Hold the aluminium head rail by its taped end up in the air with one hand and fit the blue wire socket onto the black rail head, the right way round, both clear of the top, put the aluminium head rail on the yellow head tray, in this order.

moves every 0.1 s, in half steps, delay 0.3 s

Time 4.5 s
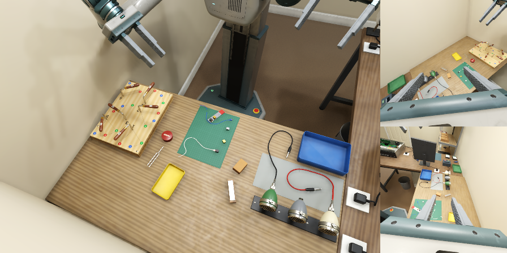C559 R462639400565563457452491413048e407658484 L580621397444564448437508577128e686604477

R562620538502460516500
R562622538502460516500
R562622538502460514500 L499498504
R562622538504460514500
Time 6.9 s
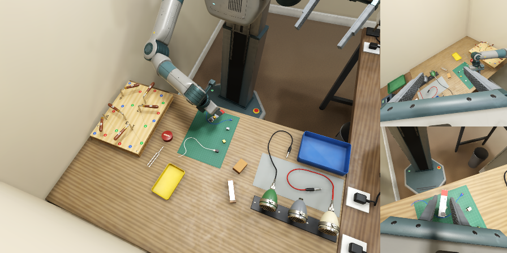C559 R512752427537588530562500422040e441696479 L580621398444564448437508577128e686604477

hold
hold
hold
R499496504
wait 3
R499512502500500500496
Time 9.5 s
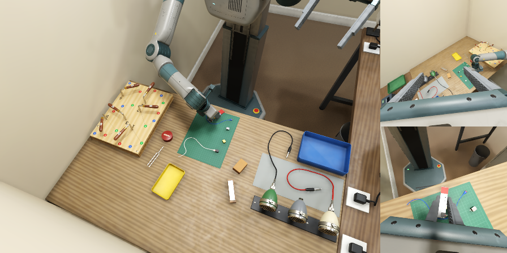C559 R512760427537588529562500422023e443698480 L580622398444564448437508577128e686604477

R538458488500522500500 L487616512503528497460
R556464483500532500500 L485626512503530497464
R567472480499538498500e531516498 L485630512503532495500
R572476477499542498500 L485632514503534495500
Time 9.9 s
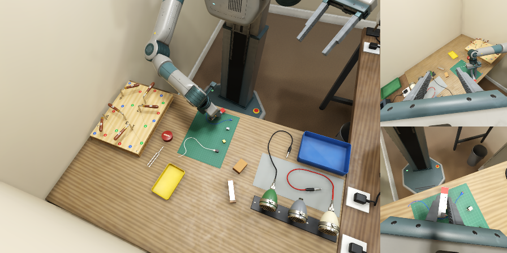C559 R514755426538589527559500419023e442697479 L579633398439565454445508583067e687609476

R574476474499546498500 L485632514503534495500
R574476474500546500500 L487634514505532497500
R574476474500546500500 L487634514505532495500
R574476474498546501500 L487632514503532495500
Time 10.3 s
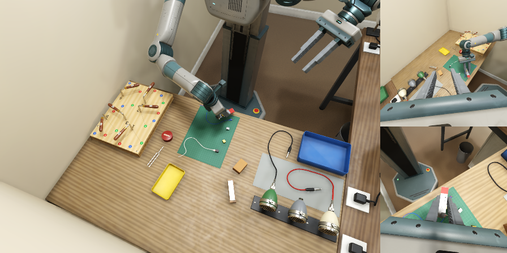C559 R524750422543588519540500409023e445699479 L576655400433567467462507592046e688617474

R574478474498546499500 L487632514503532495500
R574478474498546499500e551518497 L489632513503532495500e488532431
R572478475499546498500e557518495 L489632513503534495500
R572476475499544498500 L489632513503534495500
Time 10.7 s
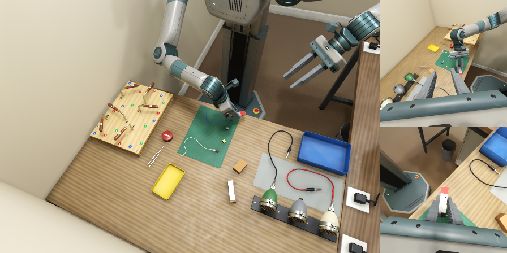C559 R537747418546589507515500401023e451701478 L574677401429568482480506598046e688621467

R570476475500544500500 L489634513503534495500
R562478477498540501500 L489634513503532495500
R549482483498532501500 L489632513503532495500
R534488489500522500500 L489630513503532495500
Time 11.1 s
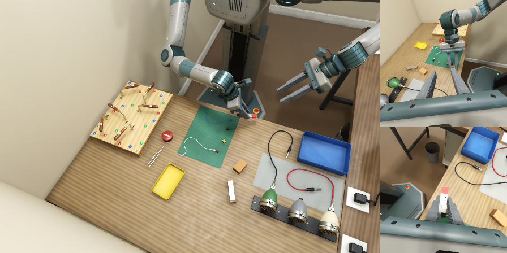C559 R549743413547588495489500401023e460704477 L572699403428570497500504600046e685626456

R519492495499512498500 L487624512503530495500
L485616512503526495500
L479596514501520498500
L473574513
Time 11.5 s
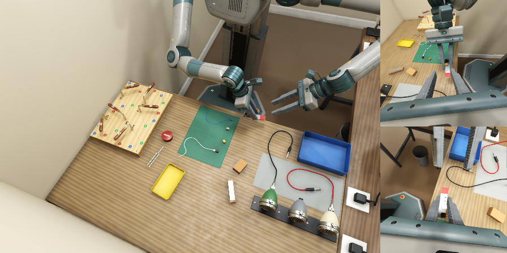C559 R557741410545588487472500404023e467704476 L570721404431571512518502598046e679631440

L469556514499506498500
L466542513
L472530512
L480518509
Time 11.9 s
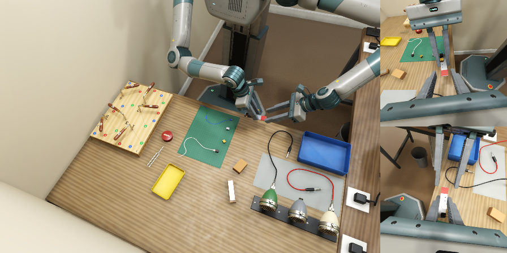C559 R557741409545588486471500404023e468705476 L566737406433571520529500596046e671636426

L489508505
hold
hold
hold
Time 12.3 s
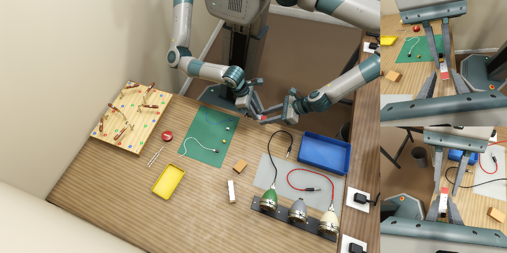C559 R557741410545588486471500404023e468705476 L562743407434572521530500595046e667639421

hold
hold
L497496505
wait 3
L503494505498502494500
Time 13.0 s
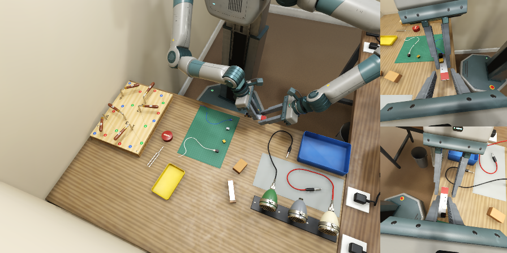C559 R557741410545588486471500404023e468705476 L562743408434572520530500596046e667640420

L508492506496502486500
L507492504
L505494503497500490500
hold
hold
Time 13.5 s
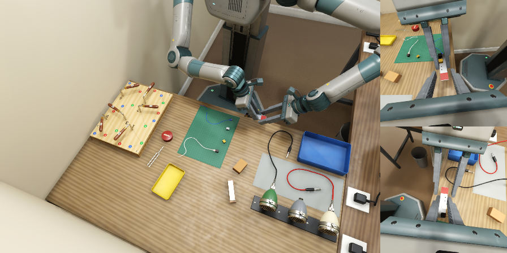C559 R557741410545588486471500404023e468705476 L562742408436574520530500595046e667639420

hold
hold
L499502504502500506494
L499508502503500510488
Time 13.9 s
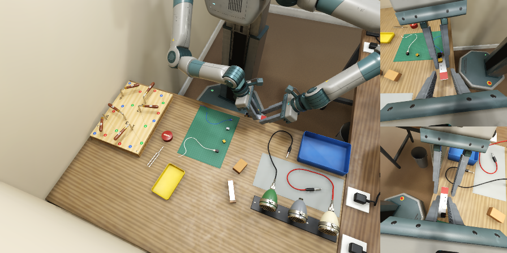C559 R557741410545588486471500404023e468705476 L563742408439577520530500595046e667639421

L499508502
hold
hold
hold
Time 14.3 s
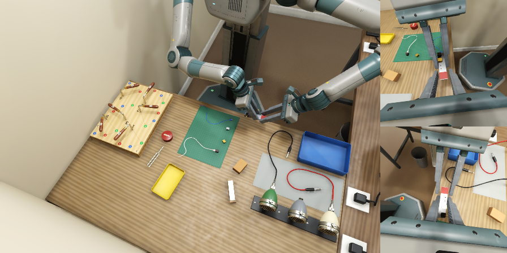C559 R557741410545588486471500404023e468705476 L563743408436574521530500595034e667639421

hold
L499498504498500501466
hold
hold
L499498504500500500500
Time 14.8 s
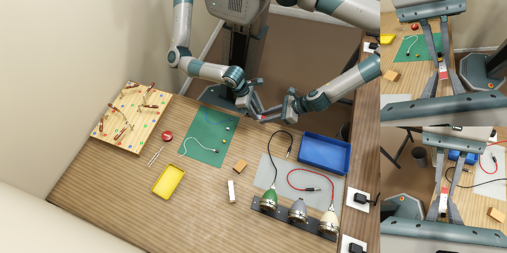C559 R557741410545588486471500404023e468705476 L563743408436574521530500595034e667640420

hold
hold
R499498502500500500519
hold
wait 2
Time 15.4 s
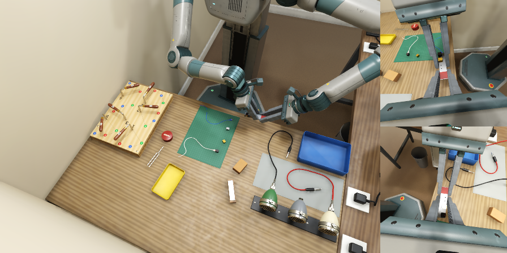C559 R557741410545588486471500404023e468705476 L563743408435574520530500595023e667640420

R499492504
R495484505
R484472508499500502500
R464464514500496506500
R443466519501492512484e468478490
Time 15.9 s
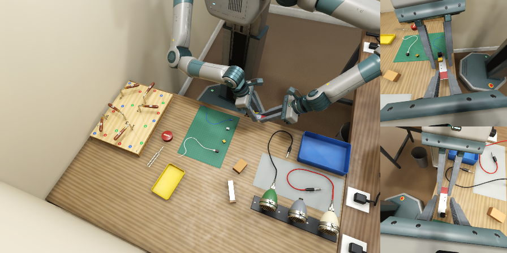C559 R557741410545588486471500404042e468705476 L563743408435574520530500595023e667640420

R424480526503486520500e462474487
R413498531503480528500
R408510535505476534500
R407520533503474536500 L501496502
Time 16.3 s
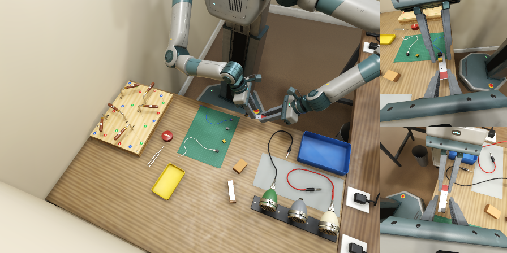C559 R553736411543589487472499404026e464702475 L563743408435574520530500595023e667640420

R415528529506472538500
R430546525506472538500
R449562518506472538500e512480482
R468574513505476534500e527492487
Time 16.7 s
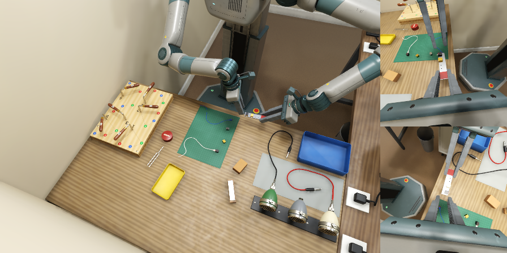C559 R538737416528596493484497401026e457697473 L563743408435574520530500595023e667640420

R481578507503480528500e535502491
R491568504501486520500
R497548503
R497528503
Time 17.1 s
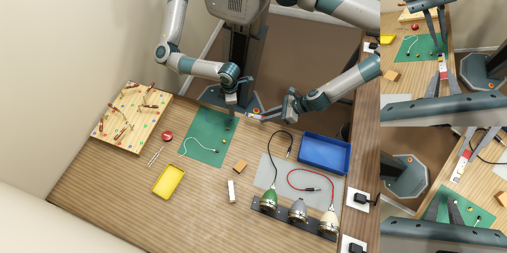C559 R529746419509600499500499400026e456694471 L563743408435574520530500595023e667639420

hold
hold
hold
hold
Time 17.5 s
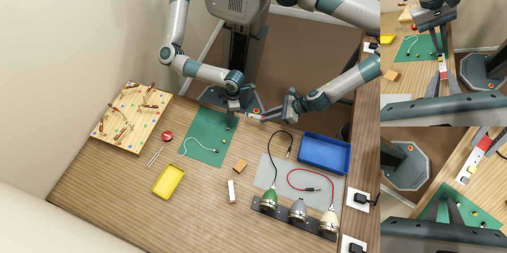C559 R527756419500600500507500400026e460695470 L563743408435574520530500595023e667639420

R500508500500502500491
R498516501
R498520501
R498516501500502500500
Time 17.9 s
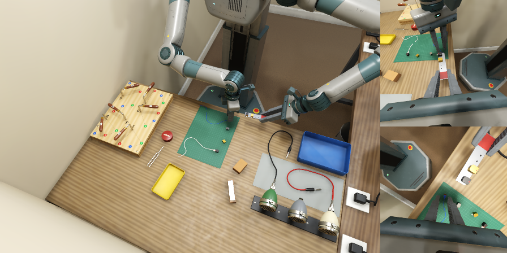C559 R527757419500600500507500400021e460695471 L563743408435574520530500595023e667639420

R498512501
R501508502
R501504502
hold
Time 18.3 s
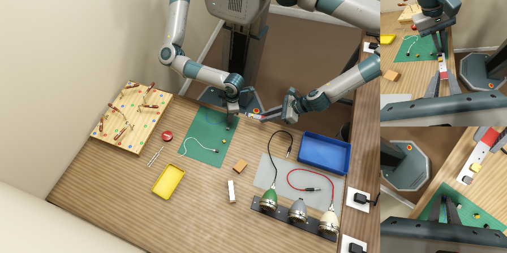C559 R527760419500600500505500400017e460696471 L563743408435574520530500595023e667639420

hold
R499498502 L499498502
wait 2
R501496502500498500500
R501492502500494500500
R502494501
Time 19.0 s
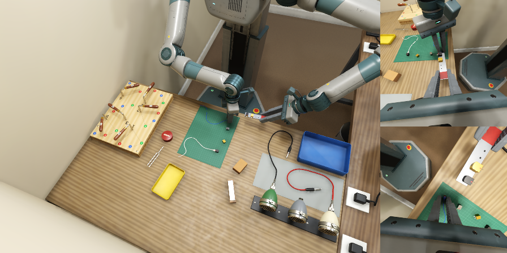C559 R527761419500600500505500400017e460696471 L563743408435574520530500595023e667639420

R501498502
hold
R501500502
hold
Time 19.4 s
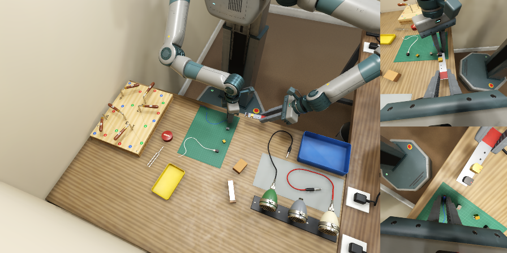C559 R527760419500600500507500400017e460696471 L563743408435574520530500595023e667639420

hold
R501496502500502500500
R501492502500504500500
R501494502500506500500
R501498502
hold
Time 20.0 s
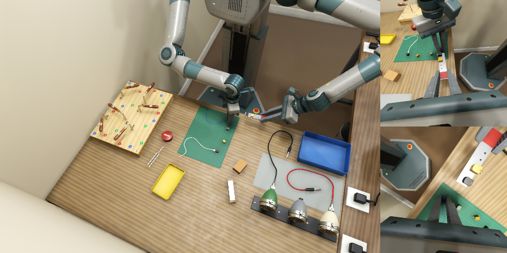C559 R527760419500600500508500400017e460696471 L563743408435574520530500595023e667639420

hold
hold
R499502504498504499500
R499504504498506499500
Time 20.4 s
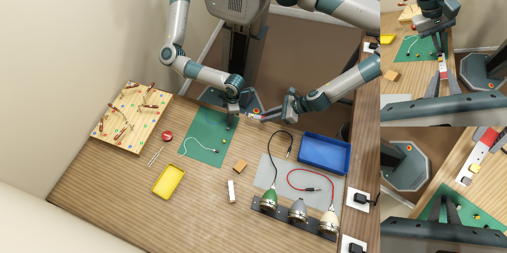C559 R528760419500600500505500400017e461696471 L563743408435574520530500595023e667639420

R497506505500508500500
R497506503500508500500
hold
R499502502
hold
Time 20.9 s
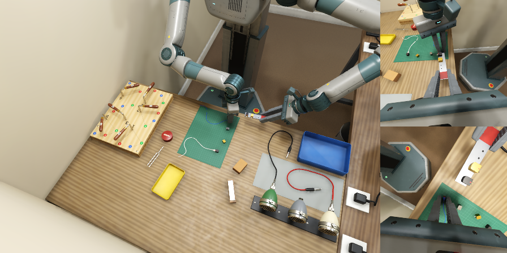C559 R528761419500600500502500400017e460697472 L563743408435574520530500595023e667640420

hold
R499502502500500500483
hold
hold
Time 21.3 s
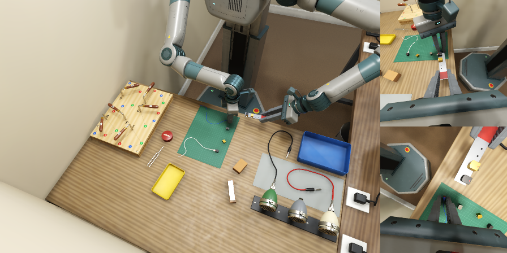C559 R527761419500600500500500400017e461697472 L563743408435574520530500595023e667639420

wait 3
R499494504 L499494502
R499482502 L499492502
R496462501 L497484503
R491444496499496502500 L492478502498502501500
R479434491497490505500e489468480 L479472499494502502500
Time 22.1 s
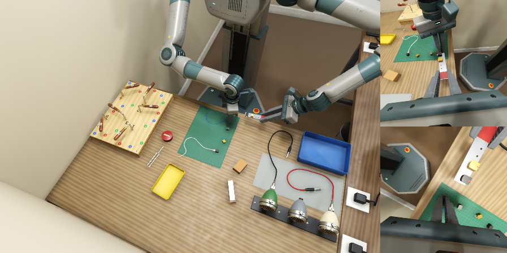C559 R527761419500600500500500400008e461697472 L563743408435574520530500595023e667640420

R466432482494482508500e476448471 L466466497493504504500
R454432473492474510500e464428464 L453460494489506505500
R445432465490468511500e457420464 L444456492487508506500
R440430462491466513500 L438454492485510506500
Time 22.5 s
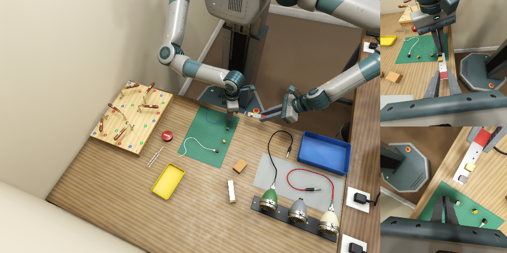C559 R526754418499600499502499400008e459694470 L562741408435574520531501595023e667639421

R440426460491464513500 L432450493485510506500
R438420461490462515500 L427446490484510508500
R436414461488458516500 L423444489482510509500e468500463
R436410463488456518500 L420442488482512509500e462496458
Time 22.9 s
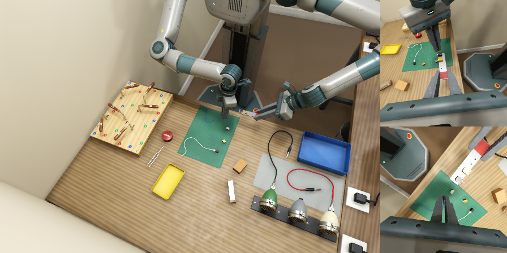C559 R518743412494600494518495402008e452682465 L554734406434573518534508594023e665639419

R439408464486456518500 L418440488481512507500
R441406466486456518500 L418440488481512507500
R446406469486456518500 L418440488479510508500
R448406474488456518500 L418440488480510509500
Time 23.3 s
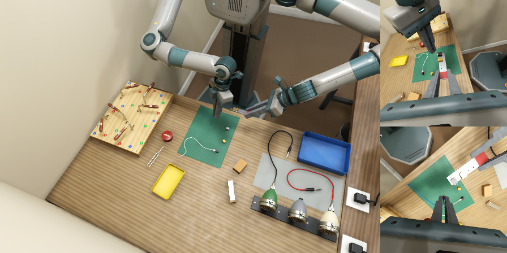C559 R508730406488598485541491409008e445670462 L541726404432572515539519590023e661639413

R451408478488456518500e453432508 L417440491480512509500
R454410483488456516500 L418440488482512509500
R457416486488456516500 L421442490481512507500
R468430496489464513500 L431450491483508507500
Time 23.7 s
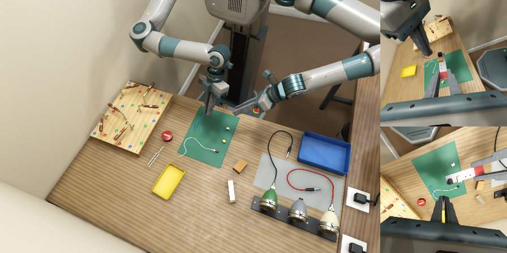C559 R498715400483595474563490423008e437657461 L528716401430571512544530585023e654639406

R481448505490472511500 L447460495487506506500
R496474516494482508500 L467474498493504504500
R508494523
R510504522
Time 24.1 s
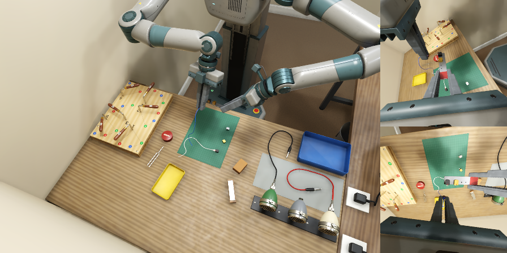C559 R491701397482591463581492442008e429646463 L515707399428569509548540578023e645637400

R509504518
hold
R502500508
hold
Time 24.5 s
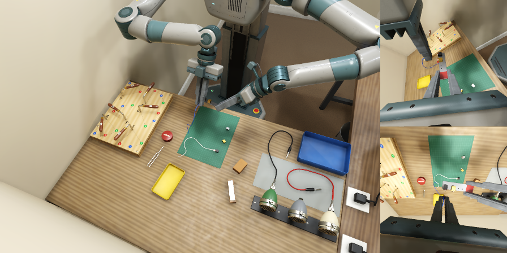C559 R491699399482590459585493449008e427644464 L511704398427568508549543576023e642637398

hold
hold
hold
hold
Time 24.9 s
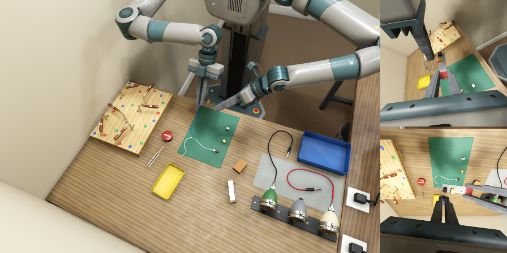C559 R492699401482590459585493448008e427644464 L511704398427568508549543576023e642637398

hold
L499498504
hold
hold
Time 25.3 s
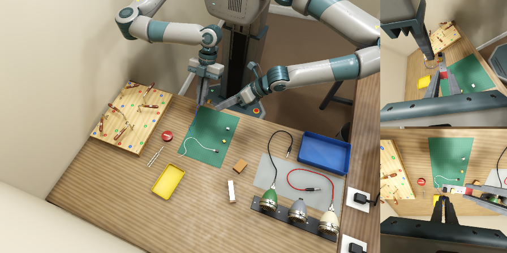C559 R492699401482590459585493448008e427644464 L511704398427568508549543576023e642637398

hold
hold
hold
hold
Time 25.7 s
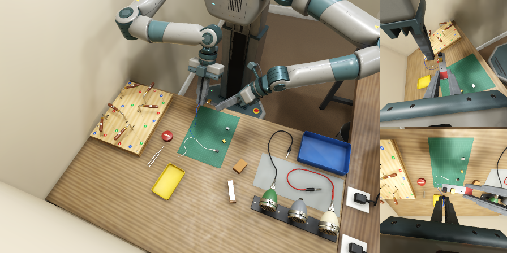C559 R492699401482590459585493448008e427644464 L511704398427568508549543576023e642637398

hold
hold
hold
hold
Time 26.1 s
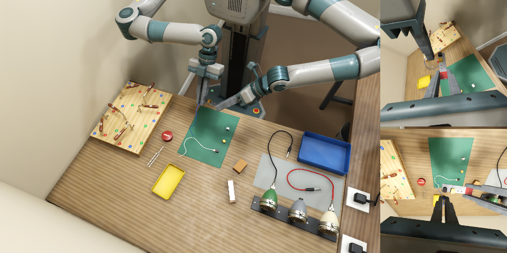C559 R492699401482590459585493448008e427644464 L511704398427568508549543576023e642637398

hold
hold
hold
hold
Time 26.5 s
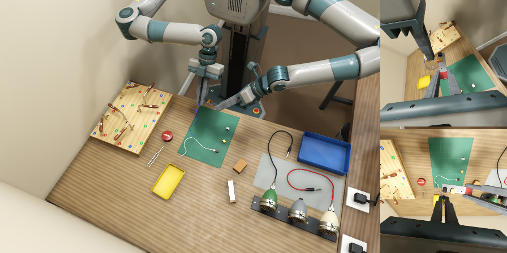C559 R492699401482590459585493448008e427644464 L511704398427568508549543576023e642637398

hold
hold
R500498508503502503500
R501498512504502507500
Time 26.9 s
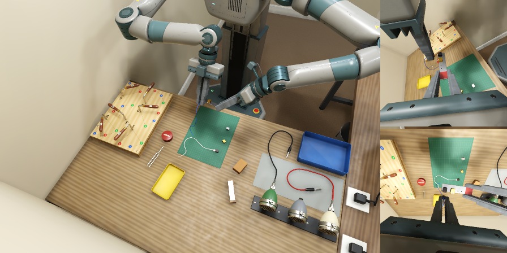C559 R492699401482590459585493448008e427644464 L511704398427568508549543576023e642637398

R503496512504502507500
hold
hold
R497498505
hold
